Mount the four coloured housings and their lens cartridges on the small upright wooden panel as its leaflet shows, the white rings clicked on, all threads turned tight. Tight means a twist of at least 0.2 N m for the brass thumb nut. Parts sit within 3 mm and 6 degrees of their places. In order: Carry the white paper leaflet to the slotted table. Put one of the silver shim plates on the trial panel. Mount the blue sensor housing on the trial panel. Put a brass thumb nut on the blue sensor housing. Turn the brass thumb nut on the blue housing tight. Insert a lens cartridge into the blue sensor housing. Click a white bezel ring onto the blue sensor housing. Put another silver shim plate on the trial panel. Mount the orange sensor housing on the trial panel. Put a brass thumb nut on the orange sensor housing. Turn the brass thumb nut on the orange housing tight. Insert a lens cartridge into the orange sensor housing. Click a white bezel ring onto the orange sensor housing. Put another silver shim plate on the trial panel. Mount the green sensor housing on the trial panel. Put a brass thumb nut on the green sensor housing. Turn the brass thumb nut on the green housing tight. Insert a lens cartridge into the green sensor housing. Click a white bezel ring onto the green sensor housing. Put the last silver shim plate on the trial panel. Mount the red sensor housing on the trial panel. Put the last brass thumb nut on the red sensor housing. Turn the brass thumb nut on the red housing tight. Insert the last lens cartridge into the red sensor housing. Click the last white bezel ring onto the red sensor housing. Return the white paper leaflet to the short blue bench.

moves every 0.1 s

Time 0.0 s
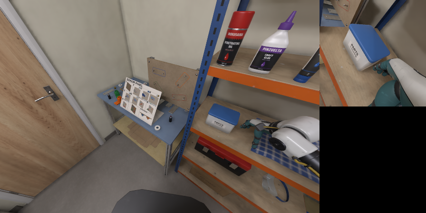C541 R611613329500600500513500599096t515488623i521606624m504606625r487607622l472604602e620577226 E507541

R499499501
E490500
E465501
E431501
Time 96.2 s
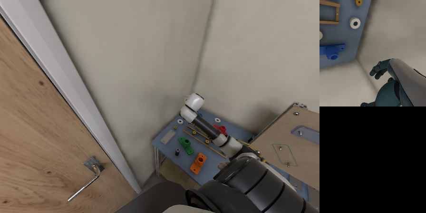C542 R561609392574527562437559550062t515508625i524585625m506586625r490540566l479539560e583604293 E470542

R512511500502514513500
R512510500502514513500
R511510501502515513500
R510509502503515513500
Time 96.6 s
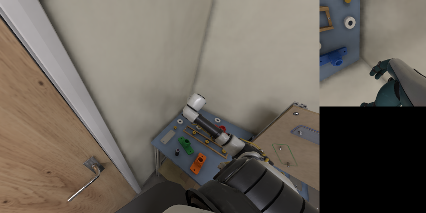C542 R566614392579539548438546564062t515508625i524585625m506586625r490540566l479539560e585602293 E470542

R509509503503515514500
R509509504503515513500
R509509504503515513500
R508510504504515513500
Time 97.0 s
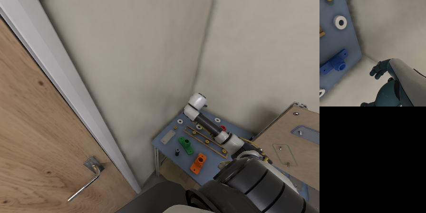C542 R570619393579552533446533577062t515508625i524585625m506586625r490540566l479539560e585602294 E470542

R508509504504515513500
R508509505504515513500
R508508505504515513500
R507508505504515512500
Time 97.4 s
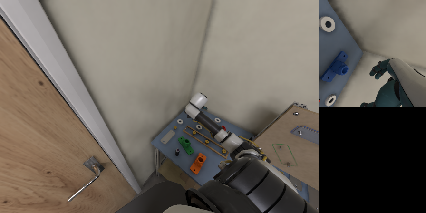C542 R574623395574564521458520589062t515508625i524585625m506586625r490540566l479539560e584602295 E470542

R507507506504515512500
R507507506504515512500
R507508506504515512500
R506508506504515512500
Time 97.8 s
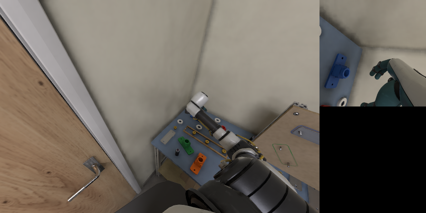C542 R576627397567574511473510596062t515508625i524585625m506586625r490540566l479539560e582602297 E470542

R506508506505515512500
R506507506505515512500
R506507506505515512500
R505507507504516512500
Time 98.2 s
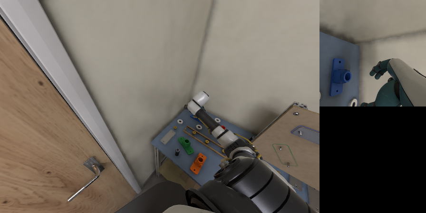C542 R579631399553585502495501600062t515508625i524585625m506586625r490540566l479539560e580602299 E470542

R505507507504516512500
R505506507504516511500
R505506506505515511500
R504507506505516511500
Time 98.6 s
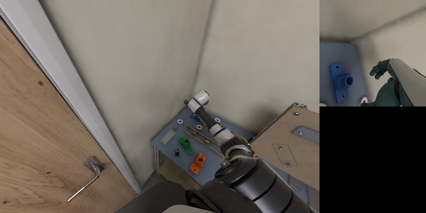C542 R580635402539592497516496599062t515508625i524585625m506586625r490540566l479539560e577603302 E470542

R504507507505516511500
R504507507504516511500
R504506507504516511500
R503506506504516511500
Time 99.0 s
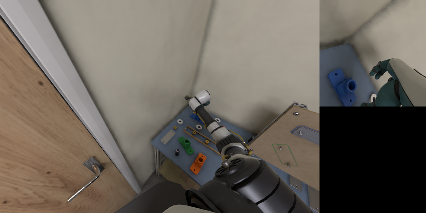C542 R581638405524597496538495592062t515508625i524585625m506586625r490540566l479539560e573603305 E470542

R502506506505516511500
R502506506505516511500
R502506506504516511500
R502506506504516510500
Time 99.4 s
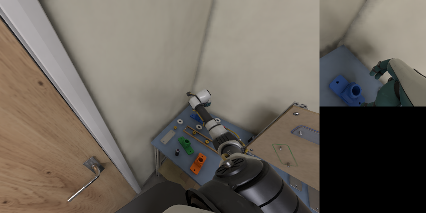C542 R582642408508600498558497581062t515508625i524585625m506586625r490540566l479539560e570602308 E470542

R501512505503514508500
R499516503502511506500
R498512501501506504500
hold
